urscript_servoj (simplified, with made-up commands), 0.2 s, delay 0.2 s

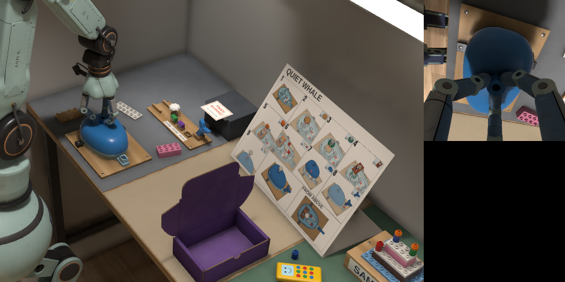R joints -18 -4 138 -6 35 37, 262 91 89, 0 0 -100, 97 -25 0, 17, tips 0 -14 145, 14 9 145, -15 10 145. Torso joints 166. Base. Camera -413 -1255 1204, 49 62 -62, 81 -58 6
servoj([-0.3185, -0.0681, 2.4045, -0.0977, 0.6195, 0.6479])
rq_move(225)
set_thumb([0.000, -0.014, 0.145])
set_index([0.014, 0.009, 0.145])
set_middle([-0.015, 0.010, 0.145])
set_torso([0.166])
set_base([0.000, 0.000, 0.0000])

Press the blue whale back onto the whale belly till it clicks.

servoj([-0.3191, -0.0784, 2.4026, -0.0972, 0.6315, 0.6469])
rq_move(251)
set_thumb([0.000, -0.003, 0.141])
set_index([0.002, 0.001, 0.139])
set_middle([-0.002, 0.002, 0.138])
